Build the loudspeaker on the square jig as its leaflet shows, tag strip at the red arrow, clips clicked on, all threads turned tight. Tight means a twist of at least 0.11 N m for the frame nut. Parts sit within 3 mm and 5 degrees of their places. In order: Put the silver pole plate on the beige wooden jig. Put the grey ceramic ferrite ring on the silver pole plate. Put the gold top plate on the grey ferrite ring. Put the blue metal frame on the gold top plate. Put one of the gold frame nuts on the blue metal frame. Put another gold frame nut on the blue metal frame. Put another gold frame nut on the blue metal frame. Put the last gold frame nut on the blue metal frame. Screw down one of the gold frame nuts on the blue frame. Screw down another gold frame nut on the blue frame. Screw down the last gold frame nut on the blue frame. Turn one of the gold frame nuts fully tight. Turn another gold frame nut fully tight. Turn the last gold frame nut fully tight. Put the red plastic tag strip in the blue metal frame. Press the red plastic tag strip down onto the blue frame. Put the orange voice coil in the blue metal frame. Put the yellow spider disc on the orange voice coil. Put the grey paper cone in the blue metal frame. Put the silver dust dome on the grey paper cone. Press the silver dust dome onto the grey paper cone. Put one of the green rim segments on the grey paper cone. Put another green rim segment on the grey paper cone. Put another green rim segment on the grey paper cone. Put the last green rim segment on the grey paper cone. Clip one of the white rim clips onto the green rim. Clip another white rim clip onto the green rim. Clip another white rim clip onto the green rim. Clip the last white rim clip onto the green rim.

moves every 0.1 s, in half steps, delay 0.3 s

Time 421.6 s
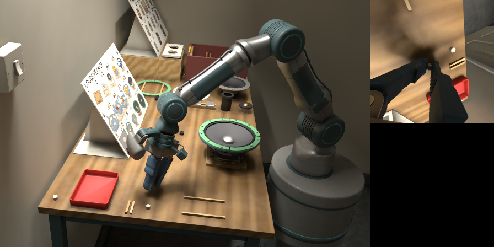C529 R485683480479595477437468429011e576578527

hold
R516470515
R531440532499502502500
R543418546498504503500
R547416550497506500500
R554424557497506500500
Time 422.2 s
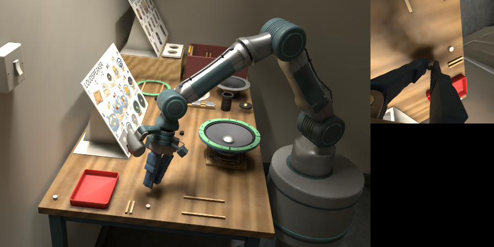C529 R485680481479595477437469429011e578576529

R561436565499506502500
R567458573499508502500
R574478578497508500500
R576492582497508500500
R576496582498508503500
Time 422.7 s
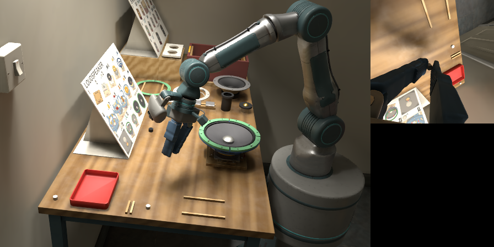C529 R499660495475594475435465433011e598564540

R574500578498508503500
R568502569499508502500
R550512544
R528520519501502498500
R512514504
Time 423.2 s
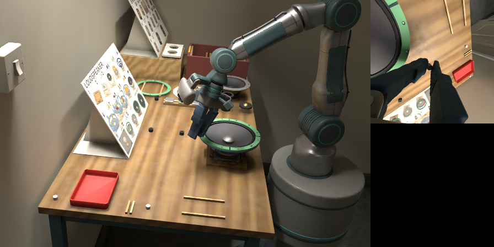C529 R518658516470592474431460439011e622558549

R504504501
hold
hold
R511498493499502502500
R517500485
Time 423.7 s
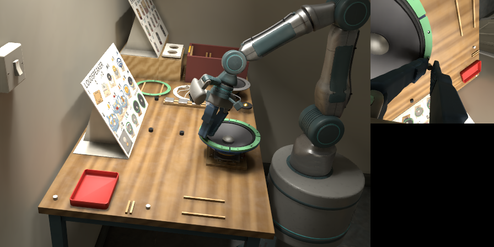C529 R525661522470592475430461441011e628557551

R515502487
R510506490
R506508495
R504508498500502500500
hold
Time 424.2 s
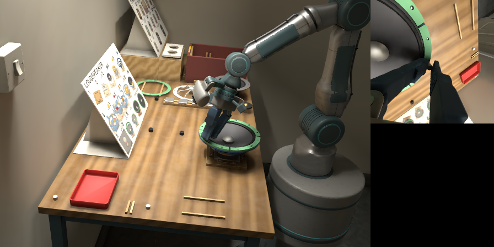C529 R527662520469592474429460442011e629557551

hold
hold
R502502501
R502508501
R502510501
R502514501
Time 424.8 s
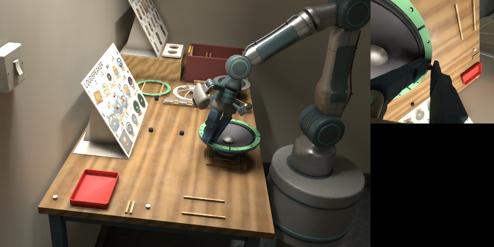C529 R528663519469592475429460442011e629557551

hold
hold
R502512501
hold
R502508501
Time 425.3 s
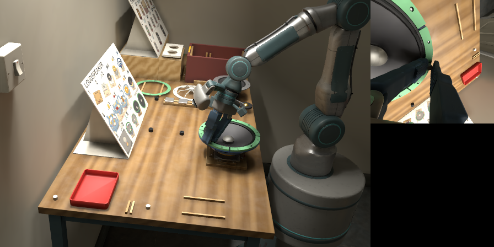C529 R528664519468591474429459443011e628557551

R502504501500500500510
R502502501500500500504
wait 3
R502500501
R503496500
R504490501
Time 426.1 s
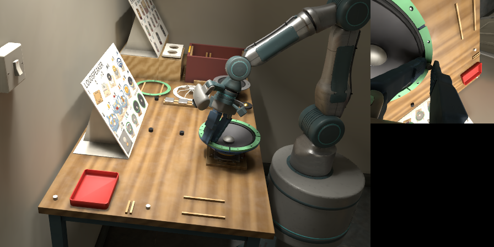C529 R528664519469591474429460443015e628557551

R508480503
R509470507
R511466509
R508478506
hold
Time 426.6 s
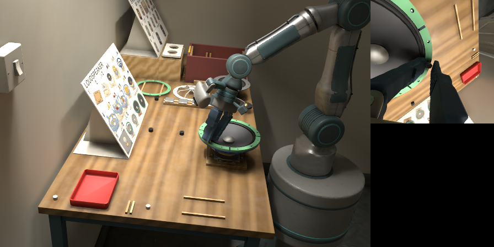C529 R528662520469591475429460443015e630557551

hold
R503498500
hold
hold
R503498500
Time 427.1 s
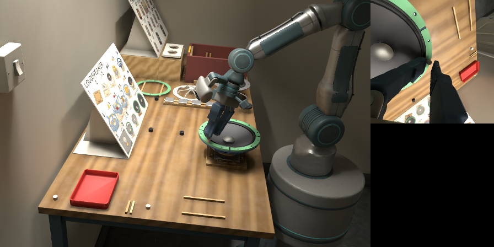C529 R529658521469591474429460443015e633557551

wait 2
R488480483500502500512
R471464462501506498500
R456464440502510497500
R445472427502512497500
R439482422502514497500
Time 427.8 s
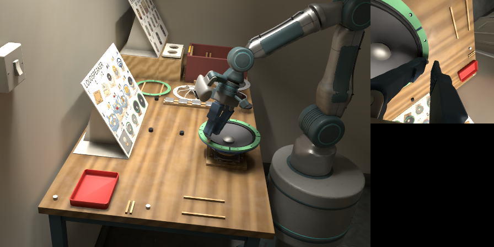C529 R527656518469592475428460443015e633557551

R437490421501514498500
R439496419501514498500
R439498419501514498500
R439498419501514498500
R439498422501514498500
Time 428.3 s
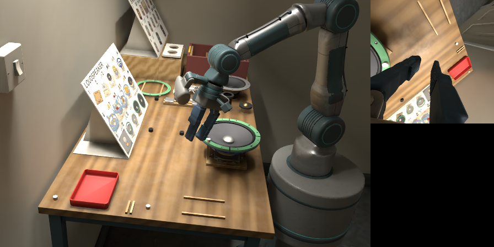C529 R511651498469593481420464452027e616559545

R439506422500514500500
R442518424500514500500
R450542433501512498500
R459566445500508500500
R471584462499506502500
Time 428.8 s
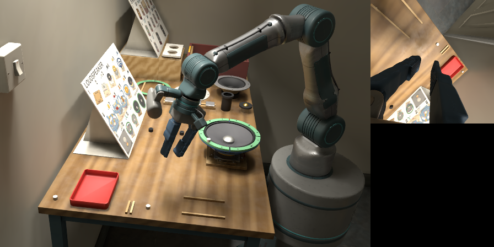C529 R494652476470595487413468462027e596566531

R483590476499504502500
R489586484
R491572488498502499500
R496540495
hold
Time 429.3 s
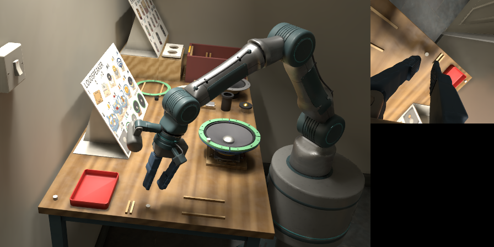C529 R485673464471595490410469468027e581578519

hold
hold
hold
hold
R502498501
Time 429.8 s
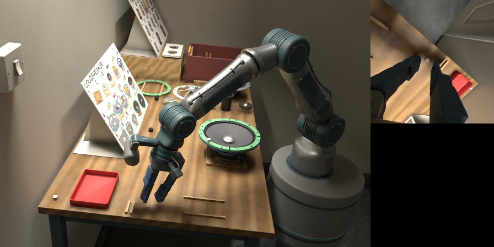C529 R484681463471595490410469469027e577582516

hold
hold
R502496501
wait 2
R503516500500500503487
R504532498
R504532498500502500500
R501516498
R500508500
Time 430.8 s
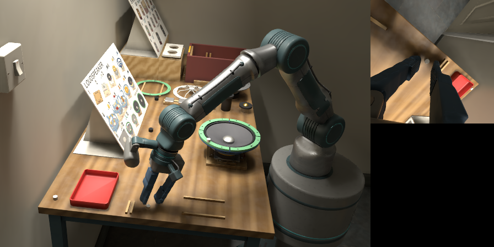C529 R484684463470595490410469469024e576582516

R497508500
R497508500
R500506500
hold
R503504500500500500494
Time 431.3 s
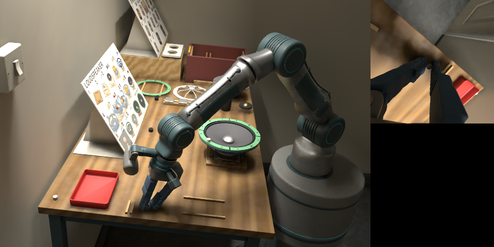C529 R483689462470595490410469470014e574584514

R504504501
R506504502
hold
R506502502
R506498502
R506492502
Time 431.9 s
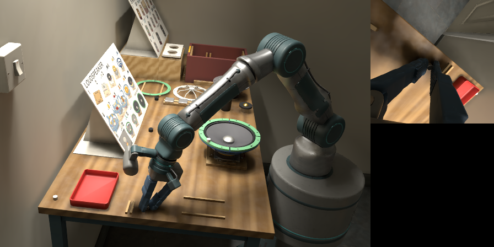C529 R483689462470595490410468470011e574584514

R504482501
R503470500
R503466500
R503470502
R502480501
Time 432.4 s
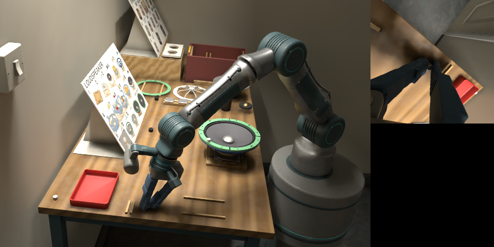C529 R483687462470595490410469470011e575584515

hold
hold
hold
R516472528499506502500
R529446553500514503500
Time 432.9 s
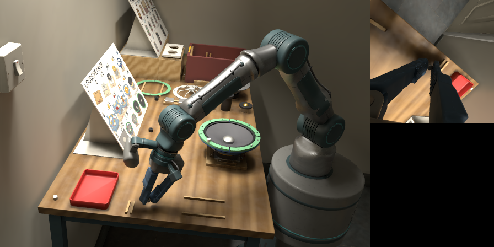C529 R483682462470595490410469470011e576582516

R539428571500520503500
R539430574500522500500
R541428578500522500500
R541430580500524503500
R546438584500524503500
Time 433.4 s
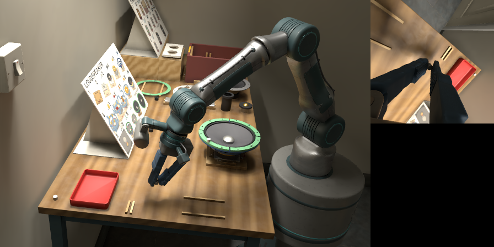C529 R489671474468594493408467480011e584575522

R547450590502526501500
R550464595502528501500
R552478599502528501500
R554490600502530501500
R552496602503530502500
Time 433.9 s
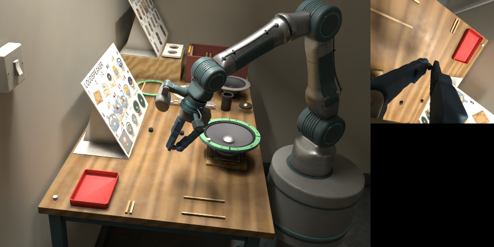C529 R500656496465594500406465501011e601563535

R554498600503530502500
R555500601502530501500
R554502603503530500500
R552504602504530501500
R554506600503530502500
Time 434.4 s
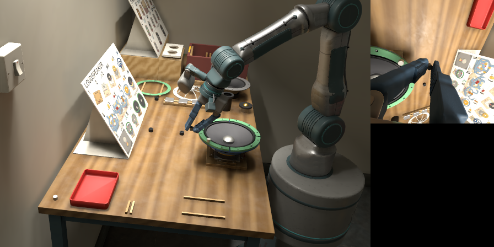C529 R514654523464593509411463526011e619558546

R554508600503530502500
R552510599503528500500
R547514590503526500500
R533520559503520500500
R516522528503510500500
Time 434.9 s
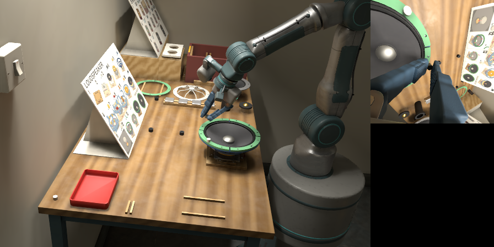C529 R528656550466592520422461549011e634557552

R504516508503504500500
hold
R503498500
hold
R500498500
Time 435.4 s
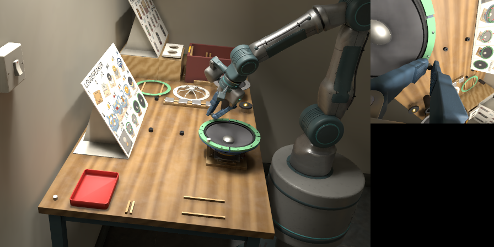C529 R533661561469592524428460557011e637557552

R495500491
R489502484502498501500
R489504484
R493506487
R498508493
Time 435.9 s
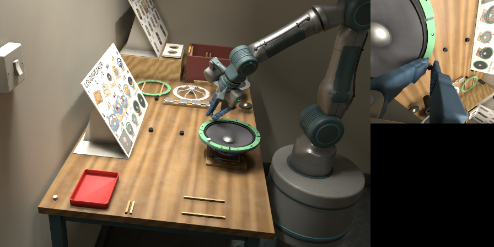C529 R533661560469592525428460557011e636557552

R501506498
R502504501
hold
hold
R502498501
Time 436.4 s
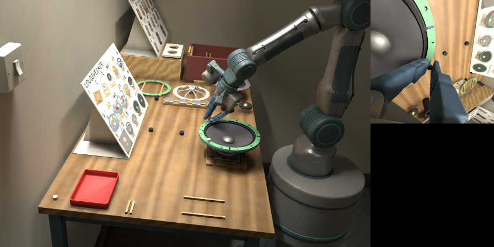C529 R531663558468591525428460556011e633557551

hold
R502502501
R502508501
R502510501
R502514501
R502514501498500499500
hold
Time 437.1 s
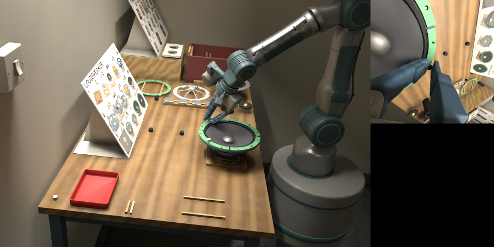C529 R531664558468591525428459556011e633557551

hold
R502508501
R502502501500500500505
hold
R500500503
hold
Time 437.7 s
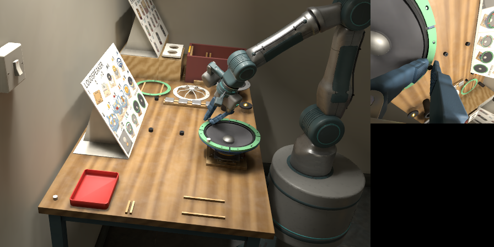C529 R531664558468592524428460556011e633557551

hold
hold
R503498500
R506492499
R508484496
R511472493500500500500
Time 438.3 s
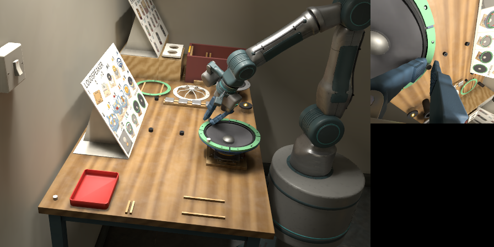C529 R531664558468592524428460556014e633557551

R511466493
R508476496
hold
hold
hold
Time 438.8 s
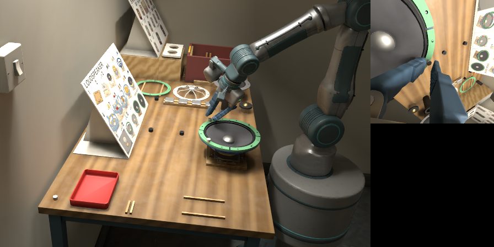C529 R532658557468592524428460556016e637557552

R488486516496500502511
R470474535491500505500
R451478556487498507500
R439490569484498511500
R431496576483498512500
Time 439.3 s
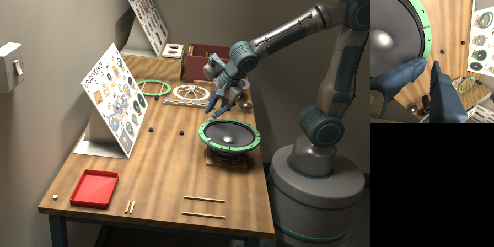C529 R530656559467592522428460557017e637557552

R430496577483498512500
R433496577483500512500
R433496577485500513500
R431496576485498513500
R431496576482498514500
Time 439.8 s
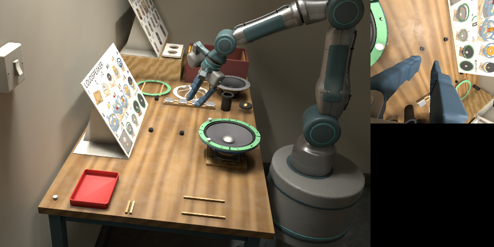C529 R513654578459591507430464562027e626557553

R431496576482498514500
R433496577483498512500
R431496576483498512500
R431496576483498512500
R432496574482498514500
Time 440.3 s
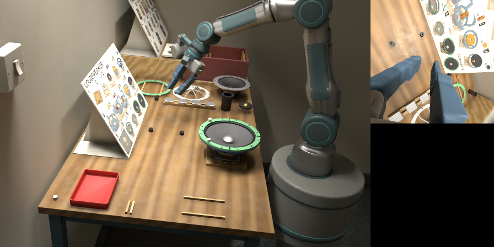C529 R494654599450586492433467566027e607561564

R432496574482498514500
R433496577485500513500
R431496576485500513500
R431494576482498514500
R431498576482498514500
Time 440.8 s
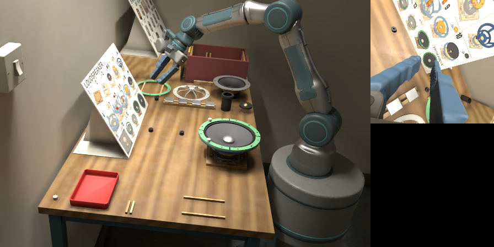C529 R475654620442578476434472570027e589573582

R432506574483498512500
R437520568484498511500
R453550547488500509500
R468578521492500507500
R466584491
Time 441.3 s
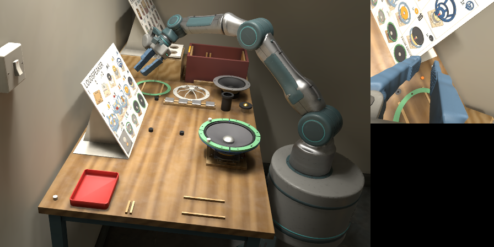C529 R456655641436567463435477572027e572595602

R455580473
R449566465
R453548469
R473524479
hold
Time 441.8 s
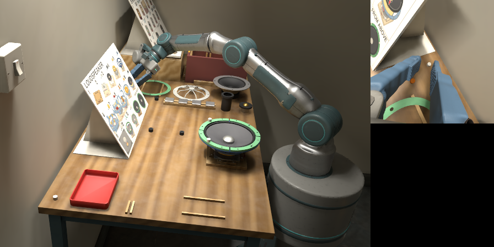C529 R445675643434563459435479573027e562616610

hold
hold
hold
R501498498
R496502495500500500488
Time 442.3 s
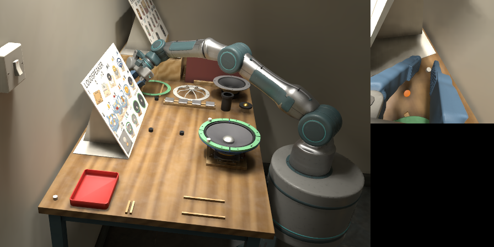C529 R440680640434563460435479573027e557622609

R489506491
R481510488
R481514488
R485512491502502501500
R492510497
R500508500
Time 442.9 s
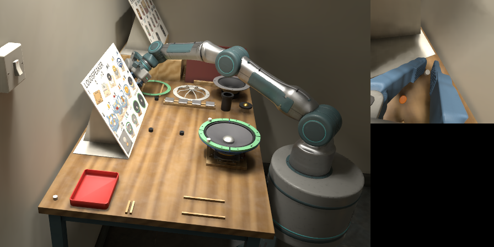C529 R436682638434563459435479573015e556626609

R502510501
R500510500
R500508500
R501506498
hold
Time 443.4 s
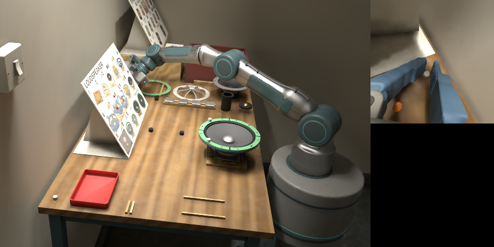C529 R434686638433563460436478574015e554629609

R501506498500500500494
R504506495
hold
hold
R504502495
R504498495
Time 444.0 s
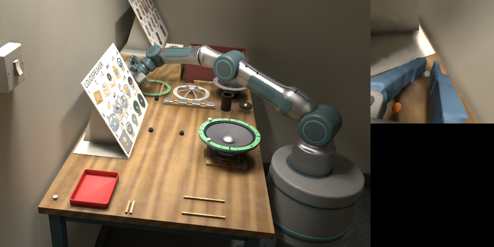C529 R434686638433562460436478574014e554630609

R508492496498500499497
R513484500500500500497
R518476506500500500497
R519472508500500500497
R515482504
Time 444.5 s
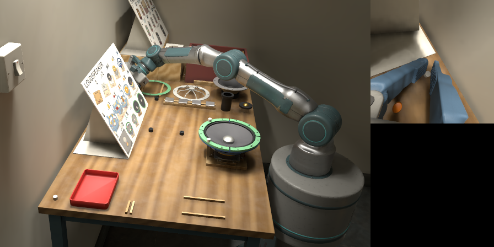C529 R435686638433563460436478574011e554629609

R507490501500498500497
R502496497500498500497
hold
hold
hold
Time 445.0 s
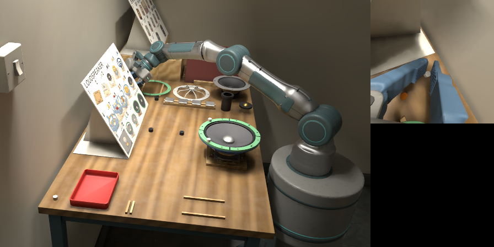C529 R438681640433562460436478573011e556625609

hold
R501496496
R502496494
hold
hold
hold
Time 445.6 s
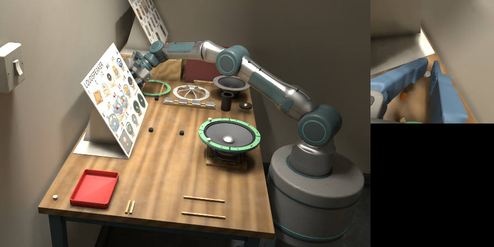C529 R438681640433562459435478573011e556625609

R523474510
R544450522
R565430520500498500500
R575430508501494498497
R579432483501488498497
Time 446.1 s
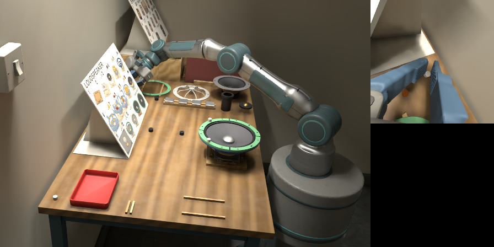C529 R441678641433562460436478573011e557623609

R583440458501484498497
R584448441500480500500
R584452434500476500497
R586460432501474498500
R585464430501470498497
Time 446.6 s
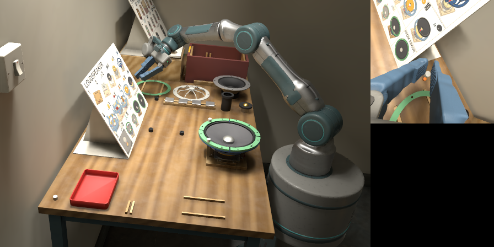C529 R461661638436562455430477568011e570601607

R588472426500466500497
R587478424500464500500
R586484425500462500500
R586488425500460500500
R585492427500460500500
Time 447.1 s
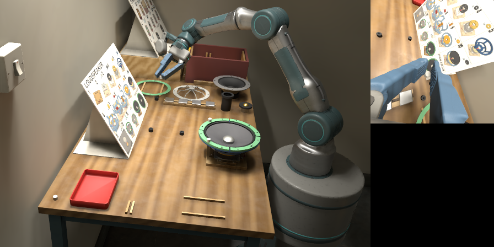C529 R484652620449562441415476548011e583584598

R584492428500460500500
R584494428500458500500
R584494428498458499500
R584494428498460499500
R584492431500460500500
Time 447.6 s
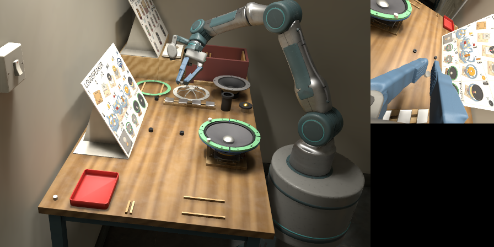C529 R506650601471562427405474516011e590575590

R584492431500460500500
R584494431500460500500
R584494431499460502500
R584492431497460500500
R586494432498460499500
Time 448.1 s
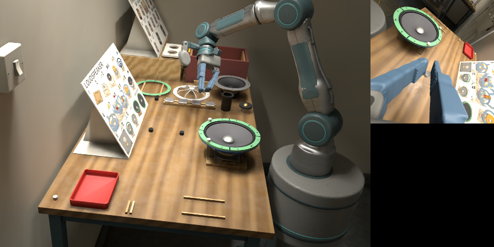C529 R528649582498562422405474482011e597568581

R586498432500460500500
R587506434500464500500
R586516435500470500500
R577528443500478500500
R565536452498484499500
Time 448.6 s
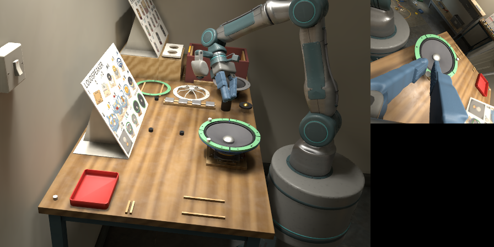C529 R551648564524562426418472450011e605563569

R543534468
R524528483500496500500
R511516493
hold
hold
